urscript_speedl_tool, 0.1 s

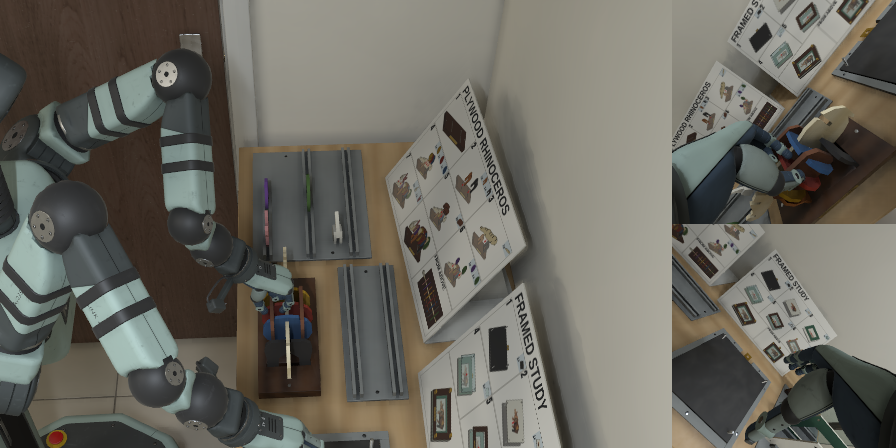R -63 1264 657, 0 100 0, 100 0 7, 81, tips 13 -10 103, 18 89 104, 3 90 105, -11 90 102. L -91 1394 999, -2 100 4, -99 -2 -10, 10, tips 13 -22 105, 13 -53 105, 6 -37 61, -8 -34 55. Base. Camera 1522, 1 76 65, 100 -1 0

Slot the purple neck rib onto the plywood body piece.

speedl(in_tool([0.000, 0.000, 0.000, 0.00, 0.00, 0.00]), a=5) # right
rq_move(0) # right
set_thumb([0.000, 0.000, 0.000]) # right
set_index([0.000, 0.000, 0.000]) # right
set_middle([0.000, 0.000, 0.000]) # right
set_ring([0.000, 0.000, 0.000]) # right
speedl(in_tool([-0.038, 0.005, -0.074, 0.00, 0.00, 0.00]), a=5) # left
rq_move(222) # left
set_thumb([0.000, 0.000, 0.000]) # left
set_index([0.000, 0.000, 0.000]) # left
set_middle([0.000, 0.000, 0.000]) # left
set_ring([0.000, 0.000, 0.000]) # left
set_base([0.000, 0.000, 0.00])
